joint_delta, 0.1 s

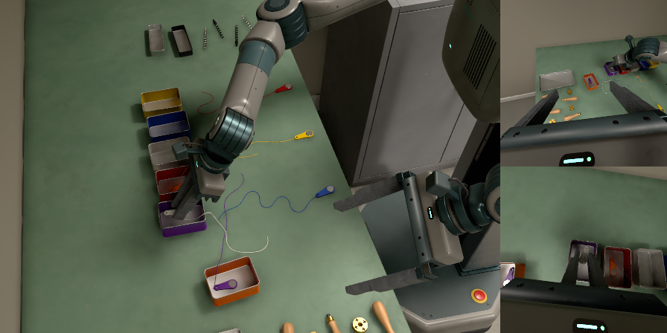R joints 77 -3 -83 65 -132 79 68, 776 120 868, 49 1 -87, 2 -100 0, 20. L joints 17 69 19 139 -102 88 42, 506 406 1114, 71 -21 -67, -11 -98 18, 128. Torso joints 680. Camera 731 819 1896, -10 -60 -79, -98 18 -1

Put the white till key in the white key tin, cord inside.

R540504521527529545499480
